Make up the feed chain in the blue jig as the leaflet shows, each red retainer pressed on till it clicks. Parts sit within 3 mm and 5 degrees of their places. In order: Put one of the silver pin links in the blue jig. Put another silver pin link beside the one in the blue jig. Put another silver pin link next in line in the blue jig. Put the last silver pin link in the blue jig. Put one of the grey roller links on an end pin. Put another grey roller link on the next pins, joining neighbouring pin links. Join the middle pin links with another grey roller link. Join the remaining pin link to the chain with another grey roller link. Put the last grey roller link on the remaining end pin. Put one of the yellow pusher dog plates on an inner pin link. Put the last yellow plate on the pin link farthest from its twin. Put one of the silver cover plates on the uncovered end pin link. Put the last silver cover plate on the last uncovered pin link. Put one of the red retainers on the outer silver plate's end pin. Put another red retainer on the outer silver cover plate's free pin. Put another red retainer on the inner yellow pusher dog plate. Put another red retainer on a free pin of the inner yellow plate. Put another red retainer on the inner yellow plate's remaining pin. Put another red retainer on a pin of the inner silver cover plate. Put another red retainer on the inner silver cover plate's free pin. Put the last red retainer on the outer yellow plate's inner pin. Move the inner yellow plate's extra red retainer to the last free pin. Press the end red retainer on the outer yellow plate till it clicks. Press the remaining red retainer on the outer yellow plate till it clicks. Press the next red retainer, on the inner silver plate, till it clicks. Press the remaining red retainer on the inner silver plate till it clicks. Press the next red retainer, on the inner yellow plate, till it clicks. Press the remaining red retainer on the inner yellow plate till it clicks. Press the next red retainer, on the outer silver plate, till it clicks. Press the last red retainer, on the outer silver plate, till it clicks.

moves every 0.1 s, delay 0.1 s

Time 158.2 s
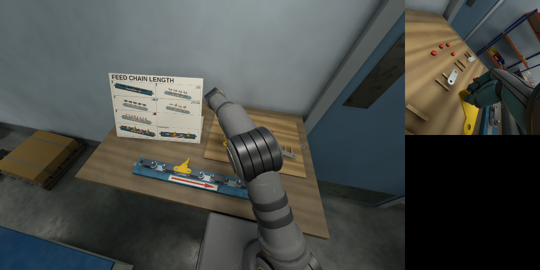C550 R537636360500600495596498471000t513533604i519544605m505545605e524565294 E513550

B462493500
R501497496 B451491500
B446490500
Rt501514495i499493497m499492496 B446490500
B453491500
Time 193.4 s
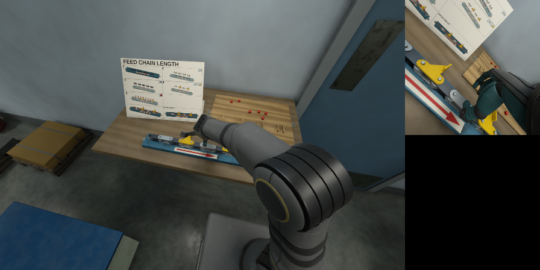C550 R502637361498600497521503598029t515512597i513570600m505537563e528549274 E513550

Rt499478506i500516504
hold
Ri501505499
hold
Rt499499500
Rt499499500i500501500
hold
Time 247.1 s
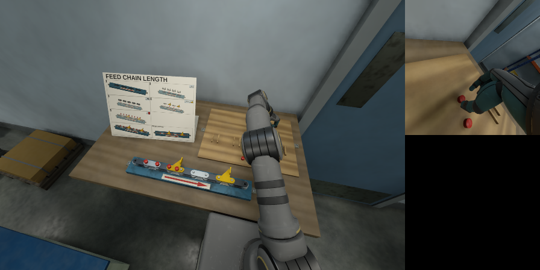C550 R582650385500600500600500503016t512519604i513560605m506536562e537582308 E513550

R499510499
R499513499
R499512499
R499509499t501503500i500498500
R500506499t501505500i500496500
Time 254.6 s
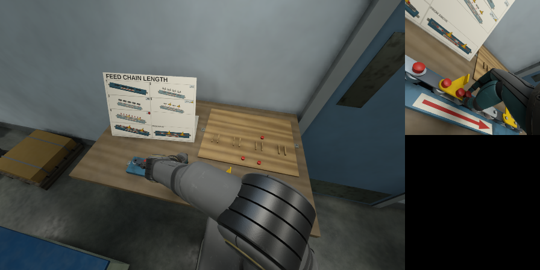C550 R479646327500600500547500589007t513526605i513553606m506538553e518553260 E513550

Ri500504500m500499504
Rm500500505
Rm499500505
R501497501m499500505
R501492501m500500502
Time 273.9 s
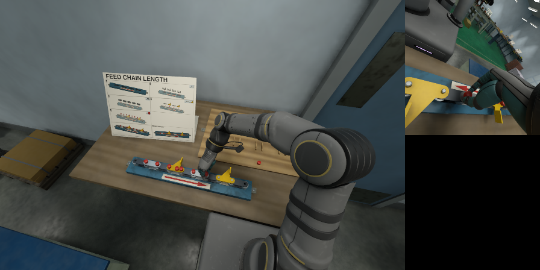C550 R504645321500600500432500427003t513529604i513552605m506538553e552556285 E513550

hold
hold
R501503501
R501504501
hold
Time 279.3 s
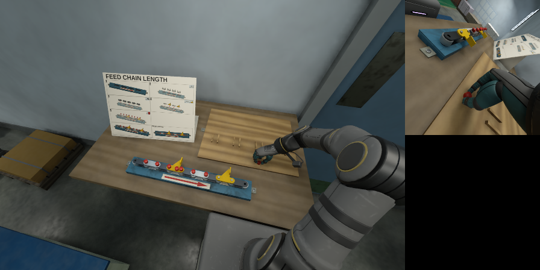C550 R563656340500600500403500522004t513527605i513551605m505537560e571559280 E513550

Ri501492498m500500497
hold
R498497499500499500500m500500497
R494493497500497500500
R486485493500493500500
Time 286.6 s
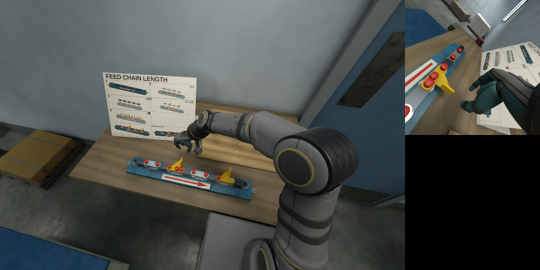C550 R479640346501600499412501548016t512519604i513560606m505536563e541553280 E513550

R484499492501536500500
R489498485501535500500
R492498479501535501500
R496497475501534501500e479494461
R500498471501534501500e485495463
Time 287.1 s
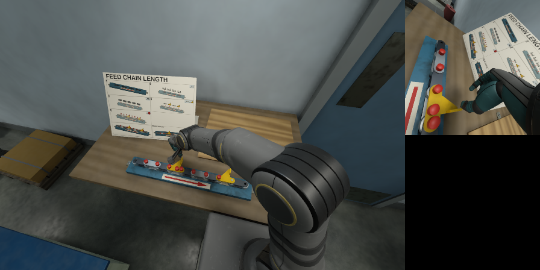C550 R473641341501600499443501582016t512519604i513560606m505536563e530552271 E513550

R503498470501533500500
R504499472501530500500
R504498477501524500500
R504499483501518499500
R504499490501511499500
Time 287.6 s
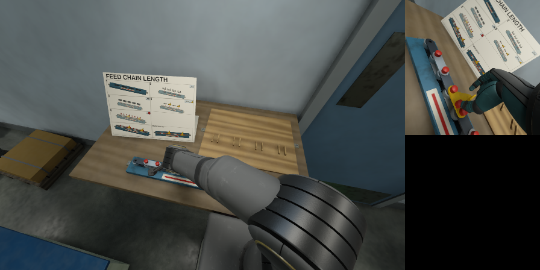C550 R474640330499600500482500598016t512519604i513560606m505536563e527550258 E513550

R503500495
R502500499500502500500
hold
R501499500
R501499500
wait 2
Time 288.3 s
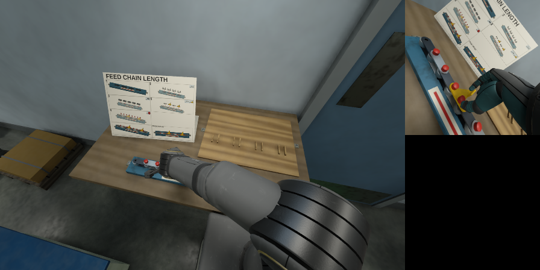C550 R474640328500600500489500599016t512519604i513560606m505536563e527550257 E513550

R502502500
R502506499499500500500
R503510499
R502513499
R502512499
R502510500t500503500i500497500
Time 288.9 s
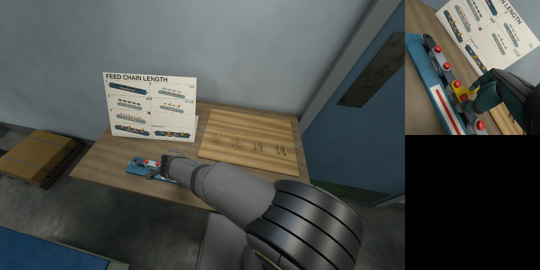C550 R474644327500600500489500599016t512519604i513560606m505536563e524550257 E513550

R501506500t500505500i500494500
Rt500505500
R501501500t500505500i500494500
Rt500504500i500494500
Rt500504500i500494500
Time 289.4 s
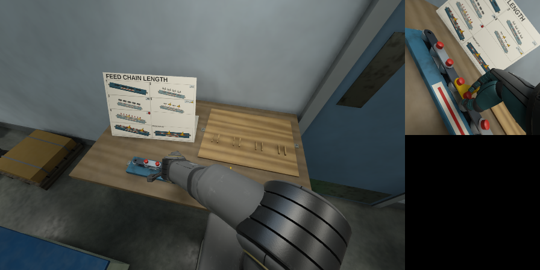C550 R474646327500600500489500599008t513524604i513554606m505536563e523551257 E513550

Rt500504500i500497500
Rt500503499i501495498m500500499
Rt501507498i502491497m500500498
Rt501508498m500500497
Rt501510497i501492497
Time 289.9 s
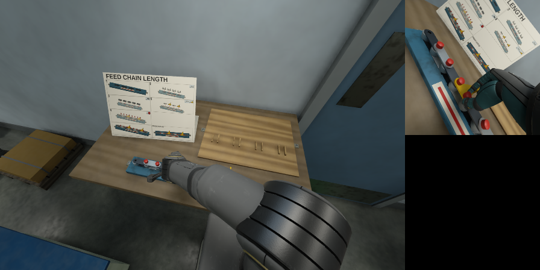C550 R475646327500600500489500599005t513526605i513550605m505536562e523551257 E513550

Rm500500497
hold
Rt501508498i501492498m500500497
hold
Rt501505499i501494499m500500497
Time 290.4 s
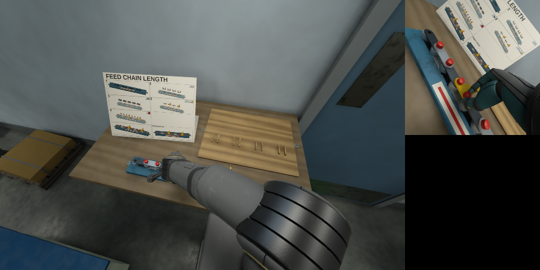C550 R475646327500600500489500599004t513527604i513550605m506537557e523551257 E513550

R501497501t501504499i501496499
R501491501m500500499
R502482501500499500500t500505499m500500501
R503471502500498500500
R504468505500493500500
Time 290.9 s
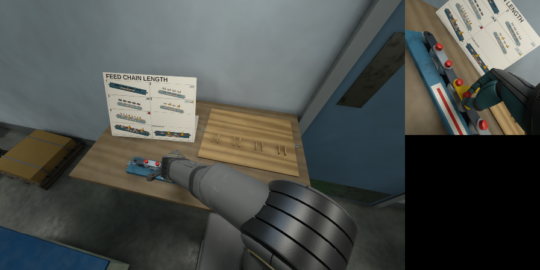C550 R475644327500600500489500599005t513526605i514550606m506537555e525550257 E513550

R507471509500486500500
R510480512500479500500
R513489515500473500500
R516495516500471500500
R517498516500471500500
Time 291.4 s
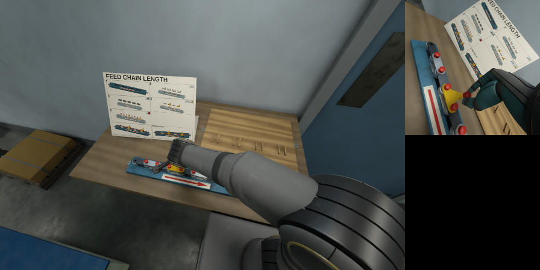C550 R478634331500600499463501593005t513526605i514550606m506537556e536548258 E513550

R518499514501471500500
R519499512501471500500t501505499
R521499510501469500500
R523499507500467501500m500500501
R525499503500465501500
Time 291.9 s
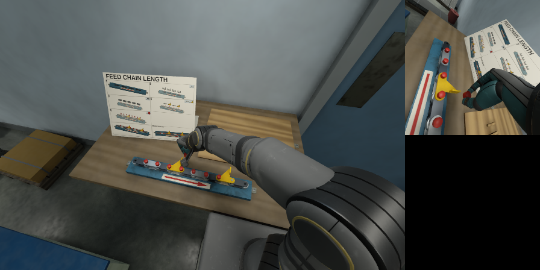C550 R485634336501600499428502570005t513526605i514550606m506537556e538548261 E513550

R528499499500465501500
R531499495501464501500t501506498i500494498
R534499490501464501500t501507498m500500499
R538499486500464501500t501508498i501493498m500501498
R541500481500464500500t501508498i501492498m500500498
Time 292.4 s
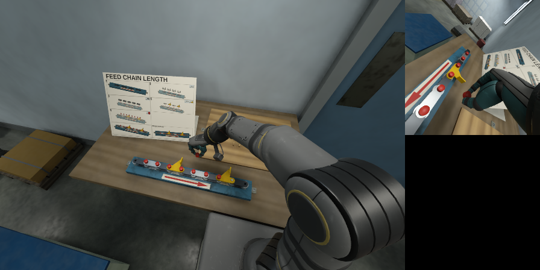C550 R496633335500600500405500530004t513526605i513550605m506537557e539548264 E513550

R543500478499464500500t501509497m500500498
R545501474499464499500m500500498
R548503471499464499500
R547510470500466499500t500507498i501491497m500501498
R544520471499469499500
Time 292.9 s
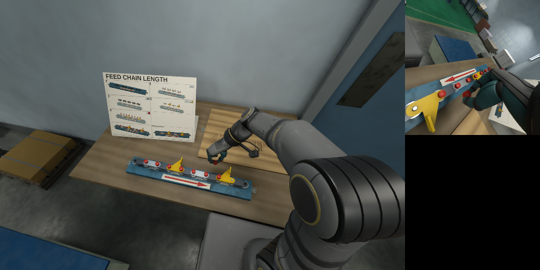C550 R515633326500600501402500480003t513528604i513550606m506537554e541548266 E513550

R535525476499475499500
R526525482499482499500
R516517489499489499500
R508509494t500507498i501493498
Rt500504499i501496499m500499502
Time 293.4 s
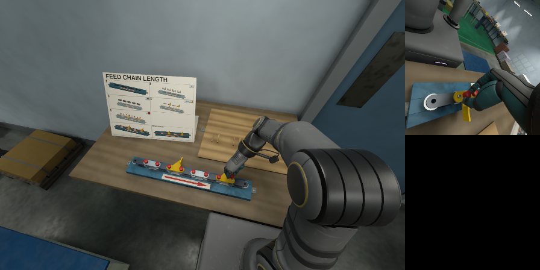C550 R528641317499600500414500449004t513527604i513550606m506538553e541549270 E513550

Rm500499503
hold
Rm500500502
R501500501
hold
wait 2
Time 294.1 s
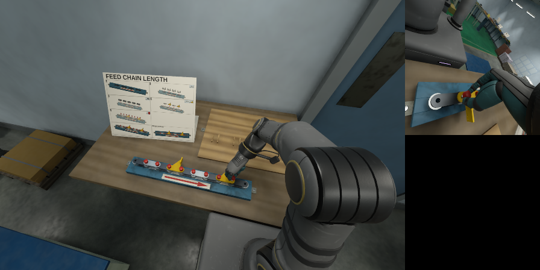C550 R528643316500600500415500447004t513527604i513550606m506537556e540550271 E513550

R501500500
R501502500501500502500
R502504500501500504500e497501503
R502505500501500504500e496502505
R501506500501500504500
R500505500
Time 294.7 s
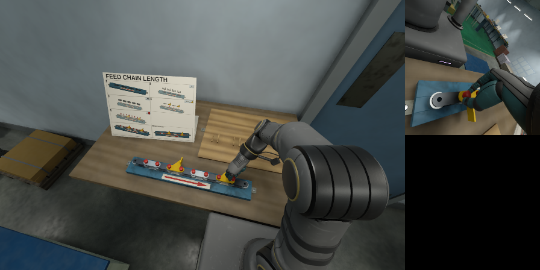C550 R528644316497600501415497447004t513527604i513550606m506537556e540550271 E513550

R501505500
hold
hold
hold
R501502500t500505499i500494498m500500501
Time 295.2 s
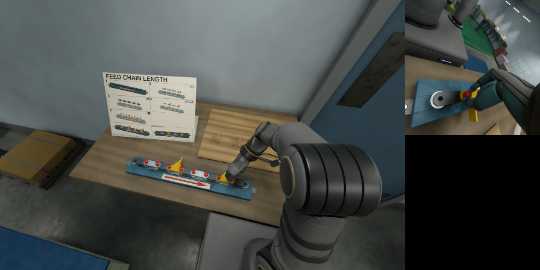C550 R528646316495600501415496447004t513527604i513550606m506537556e539551273 E513550

R501503500t501506499i501493498m499500500
R501503500t501507498m500500499
Rt501506498i501495498
Rt500502500i500498500m501500500
R501501500t500499500i500501500m500500501
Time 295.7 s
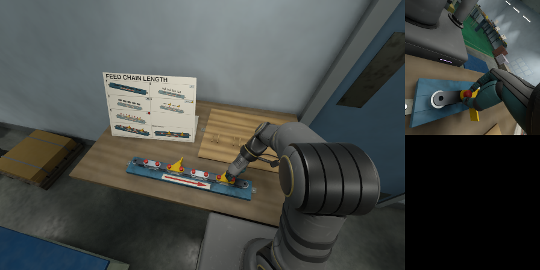C550 R528646316495600501415496447004t513527604i513550605m506537555e539551273 E513550

R501500500t500498500i500501500
Rt500497500i500502500
Rt500497500i499502500
Rt500495500i499507500m500500501
Rt500497500m500499503
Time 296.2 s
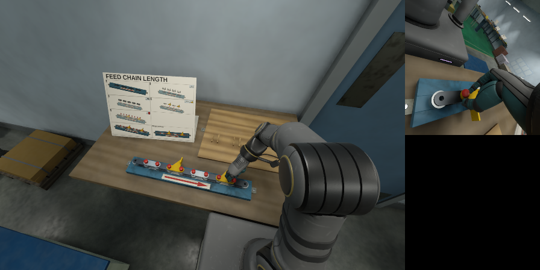C550 R528646316495600501415496447009t512524604i513552606m506537557e539551273 E513550

Rm500499503
Rm500499503
Rm500500502
Rm500500502
hold
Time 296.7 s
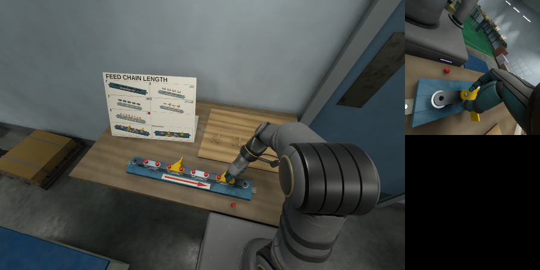C550 R528646316495600501415496447013t512521604i512558606m506536561e539551273 E513550

Ri500499500m499500502
hold
hold
hold
hold
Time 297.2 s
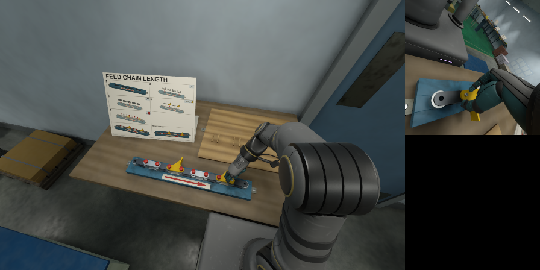C550 R528646316495600501415496447013t512521604i512558606m505536562e539551273 E513550

hold
hold
hold
hold
hold
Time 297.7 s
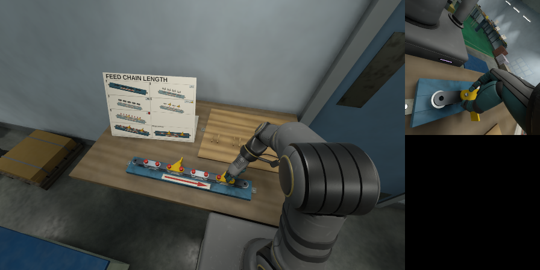C550 R528646316495600501415496447013t512521604i512558606m505536563e539551273 E513550

hold
R502494500500503500500
R504488500500507500500
R508476500499515499500
R511467500499523498500
R515460500499531498500
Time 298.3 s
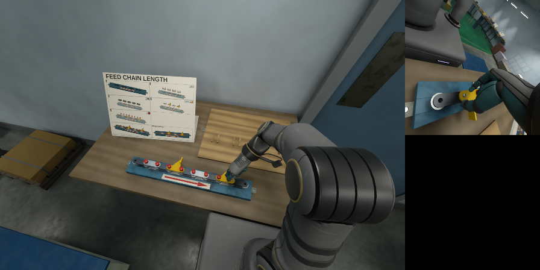C550 R530640316496600502410497456013t512521604i512558606m505536563e543548266 E513550

R517458500499535498500
R517460501498535499500
R515465501498532499500
R512475501498524499500
R508485501499517499500
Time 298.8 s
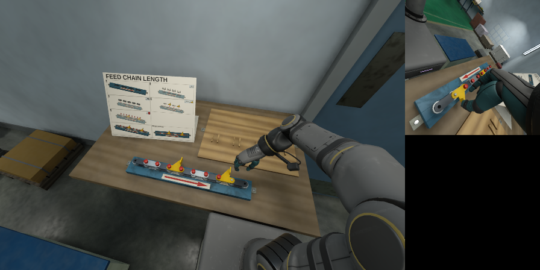C550 R535626317499600501400499498013t512521604i512558606m505536563e551547250 E513550

R505493501
hold
hold
hold
hold
hold
